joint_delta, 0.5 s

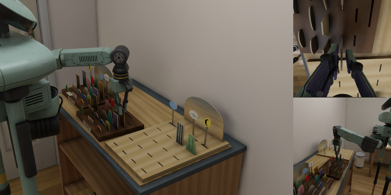R joints -71 102 77 118 73 95 54, 631 73 119, 0 0 -100, 98 -22 0, 14. Torso joints 618. Base. Camera -196 -957 784, 62 66 -42, 73 -68 1

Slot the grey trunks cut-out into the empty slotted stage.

R544540463456448529478500
